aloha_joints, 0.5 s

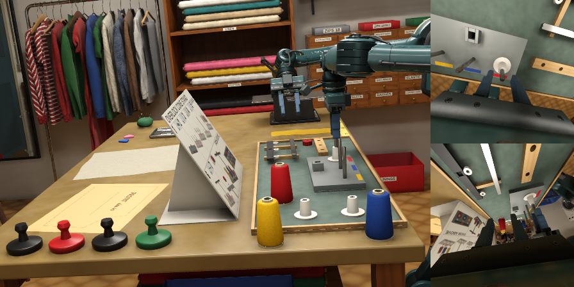R joints 82 63 -83 82 -50 78 -76, 494 -271 154, -2 70 -71, -100 -1 1, 36. L joints 96 -7 -97 84 -84 83 -90, 373 -130 110, 1 0 -100, 0 -100 0, 38. Torso joints 426. Base. Camera 539 1387 476, 12 -96 -24, -99 -10 -10
[1.674, -0.128, -1.687, 1.459, -1.460, 1.450, -1.562, 0.35, 1.439, 1.096, -1.442, 1.431, -0.877, 1.362, -1.331, 0.33, 0.426, 0.000, 0.000, 0.000]

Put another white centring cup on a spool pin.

[1.744, 0.165, -1.650, 1.742, -1.416, 1.499, -1.574, 0.42, 1.434, 1.097, -1.443, 1.431, -0.877, 1.358, -1.335, 0.33, 0.429, 0.000, 0.000, 0.000]
